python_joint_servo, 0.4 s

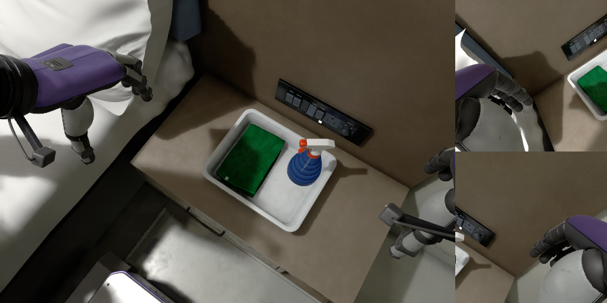R joints 41 37 -26 113 31 -92 34, 797 -370 385, 0 1 -100, 100 -1 0, 158, tips 26 -10 217, 37 173 220, 7 175 219, -22 176 213, -49 175 183. L joints 45 41 -50 135 27 -101 64, 621 233 358, -2 -2 -100, -100 -3 2, 158, tips 27 10 217, 37 -173 220, 7 -175 219, -22 -176 213, -49 -175 183. Torso joints 351. Camera 475 -160 1014, 31 22 -92, 56 -83 0
right.servo_j([0.718, 0.638, -0.455, 1.969, 0.544, -1.604, 0.599])
right.gripper.move(0.158)
right.move_thumb(0.026, -0.010, 0.217)
right.move_index(0.037, 0.173, 0.220)
right.move_middle(0.007, 0.175, 0.219)
right.move_ring(-0.022, 0.176, 0.213)
right.move_little(-0.049, 0.175, 0.183)
left.servo_j([0.777, 0.714, -0.869, 2.352, 0.472, -1.764, 1.126])
left.gripper.move(0.158)
left.move_thumb(0.027, 0.010, 0.217)
left.move_index(0.037, -0.173, 0.220)
left.move_middle(0.007, -0.175, 0.219)
left.move_ring(-0.022, -0.176, 0.213)
left.move_little(-0.049, -0.175, 0.183)
torso.move(0.351)

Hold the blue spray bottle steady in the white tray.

right.servo_j([0.698, 0.606, -0.437, 1.949, 0.542, -1.564, 0.634])
right.gripper.move(0.120)
right.move_thumb(0.026, 0.012, 0.218)
right.move_index(0.037, 0.152, 0.219)
right.move_middle(0.007, 0.157, 0.219)
right.move_ring(-0.022, 0.157, 0.213)
right.move_little(-0.048, 0.162, 0.189)
left.servo_j([0.807, 0.577, -0.796, 2.206, 0.570, -1.871, 1.261])
left.gripper.move(0.120)
left.move_thumb(0.027, -0.012, 0.218)
left.move_index(0.037, -0.152, 0.219)
left.move_middle(0.007, -0.157, 0.219)
left.move_ring(-0.022, -0.157, 0.213)
left.move_little(-0.048, -0.165, 0.188)
